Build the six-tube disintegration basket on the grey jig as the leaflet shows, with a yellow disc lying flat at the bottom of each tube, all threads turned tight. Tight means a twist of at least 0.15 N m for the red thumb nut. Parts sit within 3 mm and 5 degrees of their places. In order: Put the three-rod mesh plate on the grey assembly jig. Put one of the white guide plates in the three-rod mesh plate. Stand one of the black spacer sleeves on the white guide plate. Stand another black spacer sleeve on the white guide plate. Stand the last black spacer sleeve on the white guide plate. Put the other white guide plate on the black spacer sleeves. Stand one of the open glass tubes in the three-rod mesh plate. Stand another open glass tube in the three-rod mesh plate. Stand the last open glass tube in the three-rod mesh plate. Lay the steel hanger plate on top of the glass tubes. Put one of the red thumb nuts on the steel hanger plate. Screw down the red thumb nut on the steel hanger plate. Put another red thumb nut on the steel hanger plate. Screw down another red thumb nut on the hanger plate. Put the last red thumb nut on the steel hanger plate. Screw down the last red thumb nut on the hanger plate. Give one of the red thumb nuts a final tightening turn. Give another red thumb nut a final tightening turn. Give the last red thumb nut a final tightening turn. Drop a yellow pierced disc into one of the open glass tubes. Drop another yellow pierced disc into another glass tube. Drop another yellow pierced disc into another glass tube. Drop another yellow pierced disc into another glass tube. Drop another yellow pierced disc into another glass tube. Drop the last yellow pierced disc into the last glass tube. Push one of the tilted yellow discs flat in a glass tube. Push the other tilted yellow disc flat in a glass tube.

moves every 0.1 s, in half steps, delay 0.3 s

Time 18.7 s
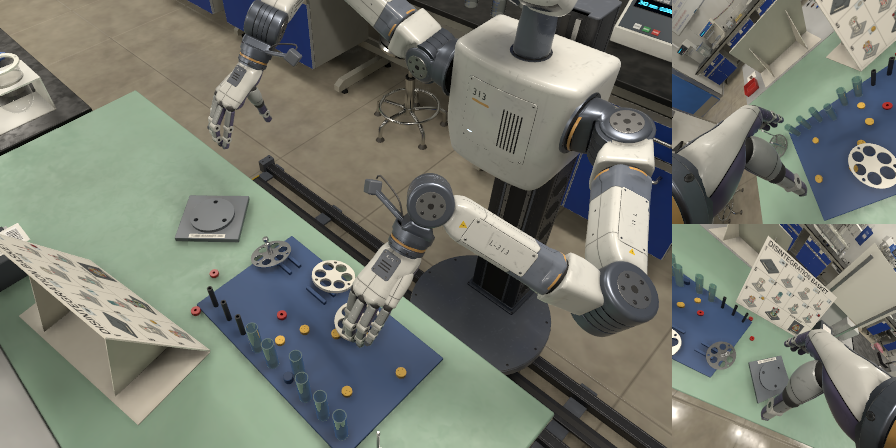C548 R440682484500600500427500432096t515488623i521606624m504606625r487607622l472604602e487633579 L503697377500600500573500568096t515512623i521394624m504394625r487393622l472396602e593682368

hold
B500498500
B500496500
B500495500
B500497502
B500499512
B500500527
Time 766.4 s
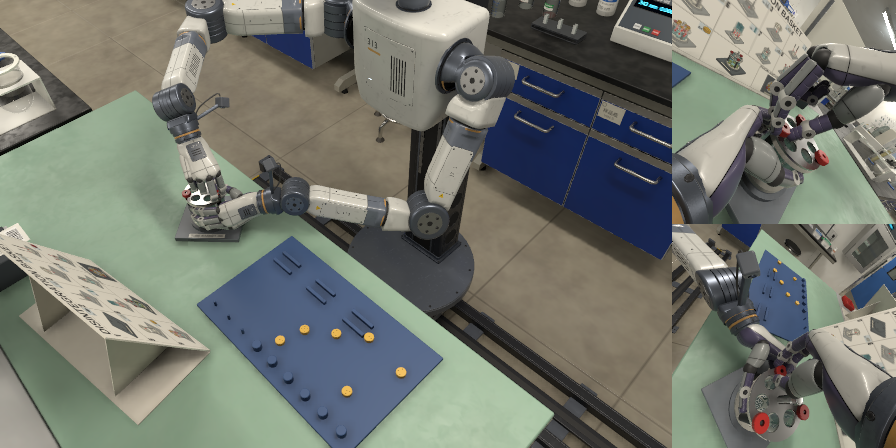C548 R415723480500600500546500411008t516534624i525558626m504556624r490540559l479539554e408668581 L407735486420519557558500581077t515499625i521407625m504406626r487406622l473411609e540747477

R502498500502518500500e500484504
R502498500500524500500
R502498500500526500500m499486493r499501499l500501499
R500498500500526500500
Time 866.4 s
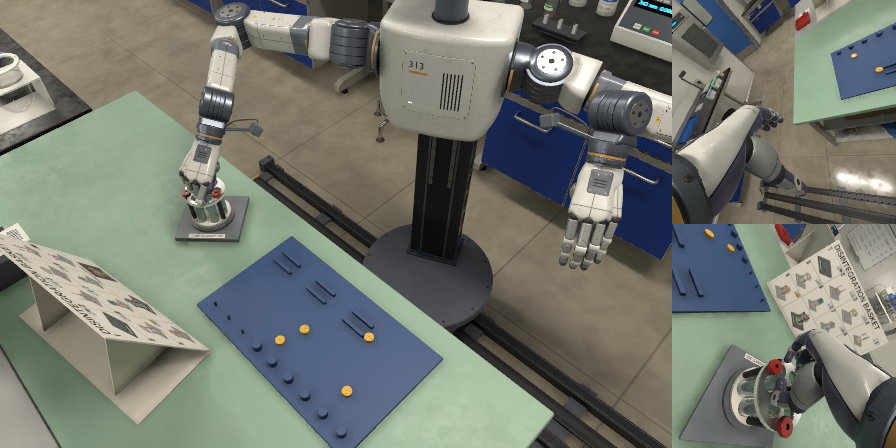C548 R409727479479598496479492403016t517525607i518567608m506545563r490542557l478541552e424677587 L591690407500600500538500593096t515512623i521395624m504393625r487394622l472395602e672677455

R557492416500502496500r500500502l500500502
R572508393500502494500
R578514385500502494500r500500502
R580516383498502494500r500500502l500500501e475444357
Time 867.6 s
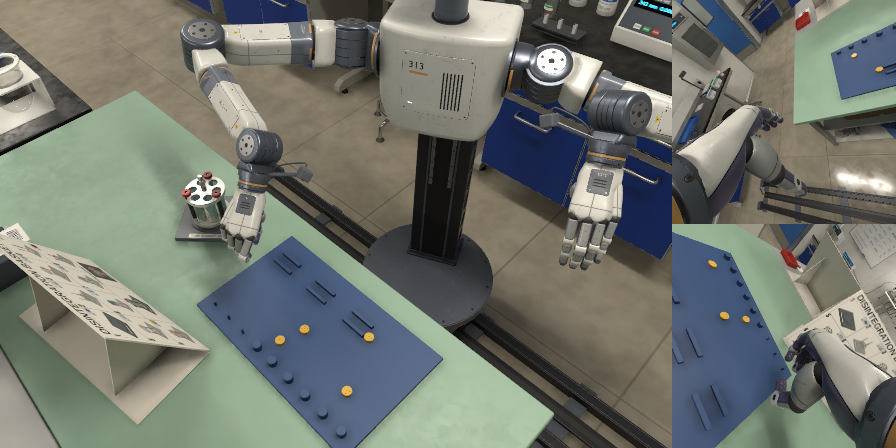C548 R443724431487599496475493403016t517525607i517569608m506543574r490541566l478540559e416659528 L591690407500600500538500593096t515512623i521395624m504393625r487394622l472395602e672677454

R578530387498502494500
R578532385498504494500
R576534387e588534397
R578534385498502496500e600534400
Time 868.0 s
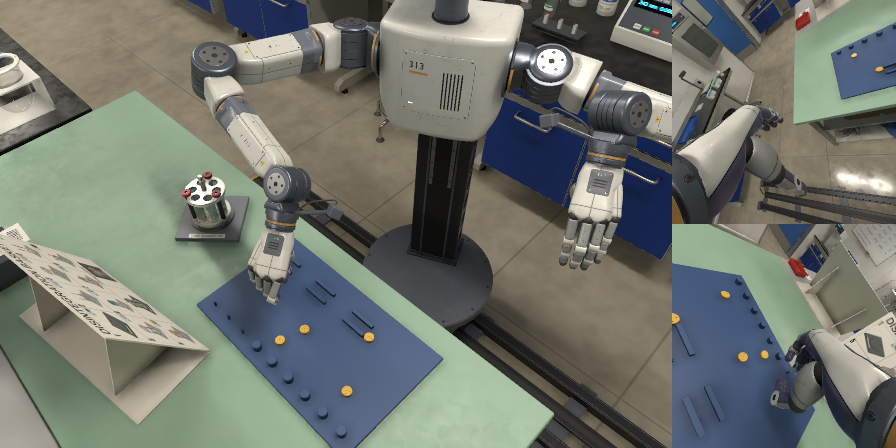C548 R459729408490599496474493404016t517525607i517569608m506543574r490541566l478540559e427660502 L591690407500600500538500593096t515512623i521395624m504393625r487394622l472395602e672677454

R576536387498502494500e605542412
R570540395498502494500e609550424
R563544406496502496500e610552438
R544542432496502498500
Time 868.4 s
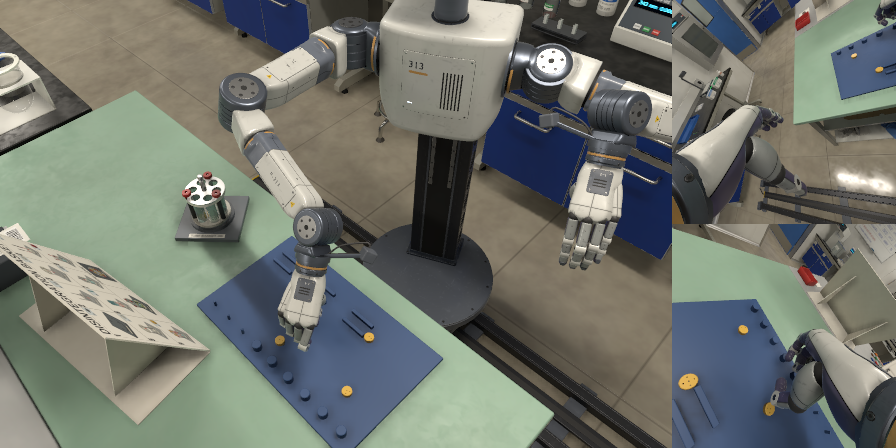C548 R475736386494600496472494404016t517525607i517569608m506543574r490541566l478540559e444667481 L591690407500600500538500593096t515512623i521395624m504393625r487394622l472395602e672677454

R525536461
R505524486
R498510496
hold
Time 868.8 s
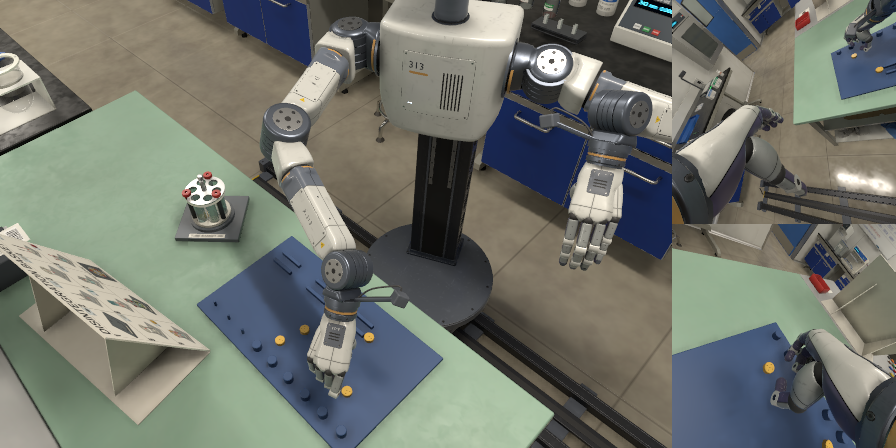C548 R488744368497600495470494405016t517525607i517569608m506543574r490541566l478540559e465676469 L591690407500600500538500593096t515512623i521395624m504393625r487394622l472395602e672677454

hold
hold
hold
hold
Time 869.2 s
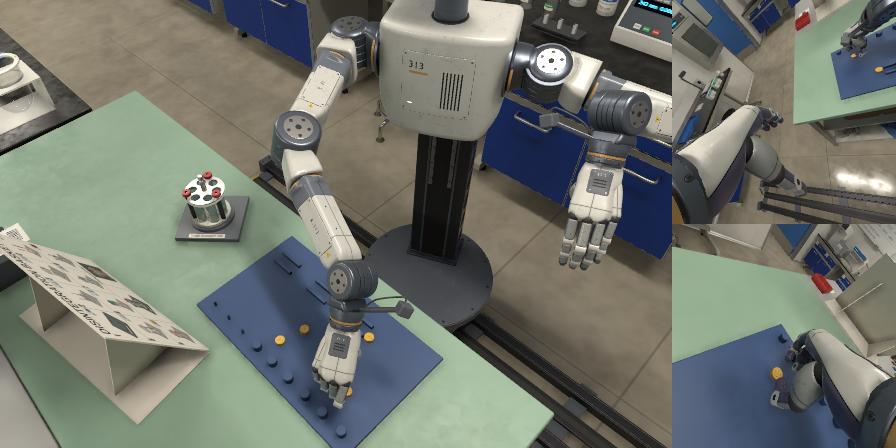C548 R489747366497600494470494405016t517525607i517569608m506543574r490541566l478540559e468679468 L591690407500600500538500593096t515512623i521395624m504393625r487394622l472395602e672677455

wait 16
R500502500
R500512500500500498500
R498524500
R498530500
R498526500
R500514500
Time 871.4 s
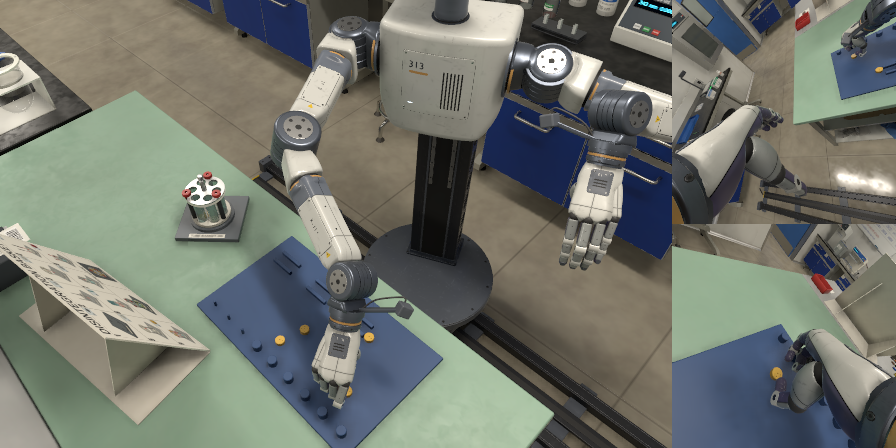C548 R488748366498600494470494405016t517525607i517569608m506543574r490541566l478540559e468680468 L591690407500600500538500593096t515512623i521395624m504393625r487394622l472395602e672677455

hold
hold
hold
R500502500
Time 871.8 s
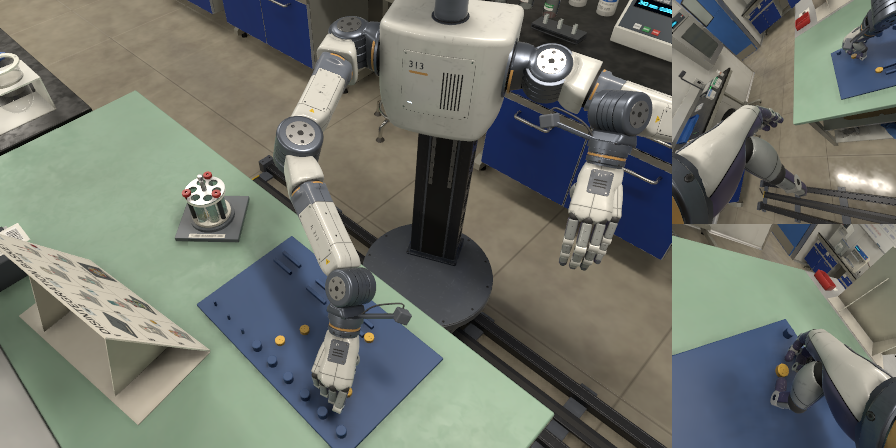C548 R488752366498600494470494405016t517525607i517569608m506543574r490541566l478540559e469682468 L591690407500600500538500593096t515512623i521395624m504393625r487394622l472395602e672677455

Rt500501500i500498500
Rt501505500i501494500
hold
Ri501494500
Ri500495500
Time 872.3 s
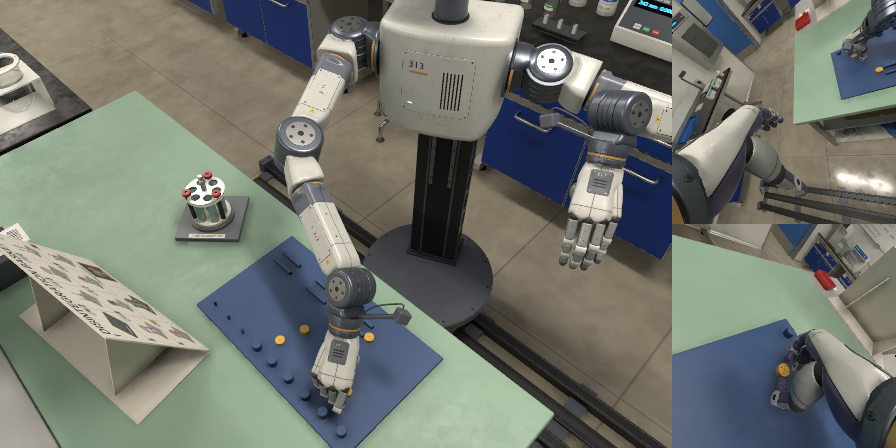C548 R488753366498600494470494405015t517526607i517568608m506543574r490541566l478540559e469683468 L591690407500600500538500593096t515512623i521395624m504393625r487394622l472395602e672677455

Rt500501500
Rt499499499i500498498
Rt500502498i501496497m500500498r500500499l501500499
Rt500505497i501494496m500500497r500500497l501500497
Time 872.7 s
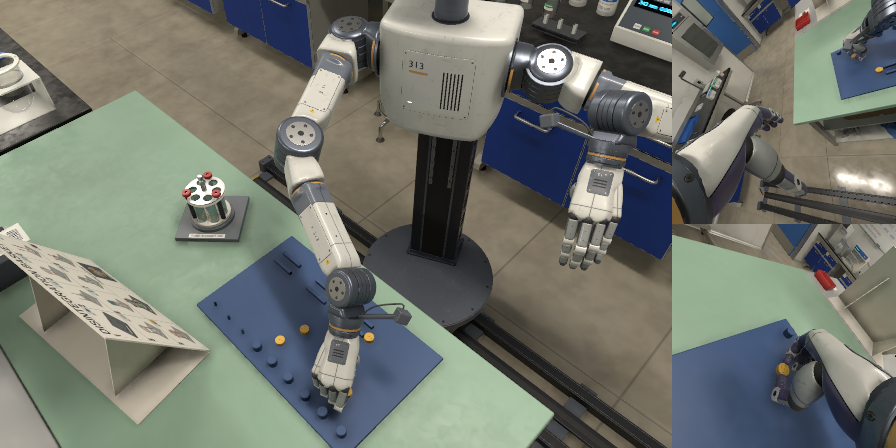C548 R488753366498600494470494405007t518530607i518561609m506543574r490541566l478540559e469683468 L591690407500600500538500593096t515512623i521395624m504393625r487394622l472395602e672677455

Rm500500497
Rt500506497i501493497m500500497r500500497l501500497
Rt500503498i501494498m500500497r500500497
Rt500501499i501496499m500500497l500500498
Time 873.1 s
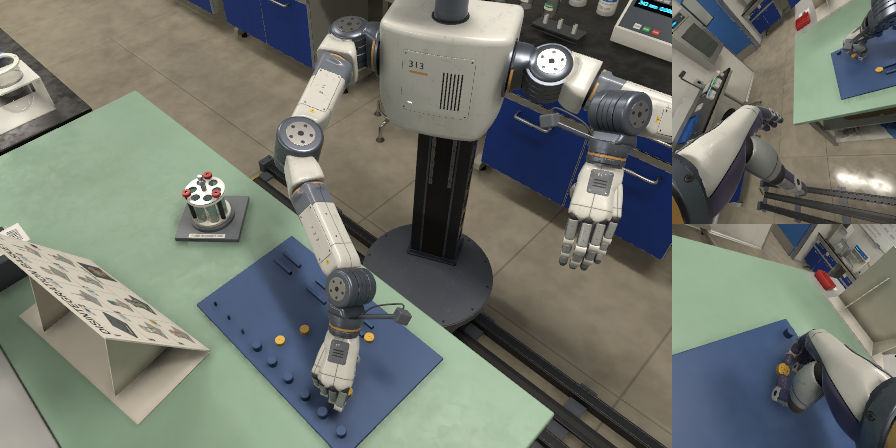C548 R488753366498600494470494405006t518531606i518561607m507543571r490541563l479540557e469683468 L591690407500600500538500593096t515512623i521395624m504393625r487394622l472395602e672677455

Rm500500497r500500497l500500498
Rm500500497r500501498l500501498
Rm500501498
hold
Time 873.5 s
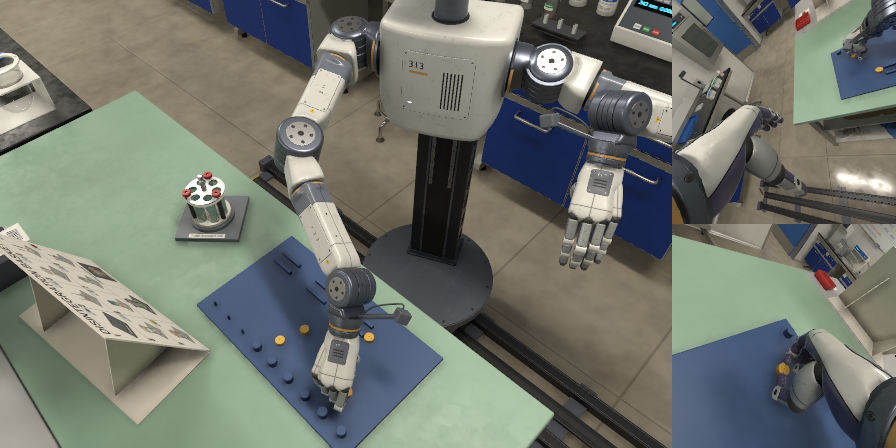C548 R488753366498600494470494405006t518531606i518561608m507543568r490540560l479540555e469683468 L591690407500600500538500593096t515512623i521395624m504393625r487394622l472395602e672677455

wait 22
R496482506500502500500
R491464516500506500500
R471450541500516500500e443452520
R453450570502526500500e421442535
R437452592502534500500t500502498i500495498r499501500e408442547
